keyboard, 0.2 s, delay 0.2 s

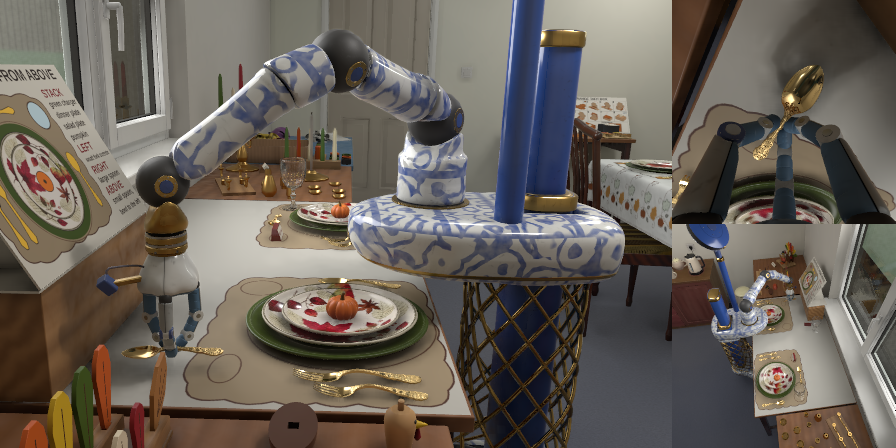R -242 415 845, 0 100 0, -12 0 99, 3, tips 0 -13 147, 6 4 146, -6 4 146. Base. Camera 457, 0 25 97, 100 -2 0

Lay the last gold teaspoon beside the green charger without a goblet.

> r11 x3
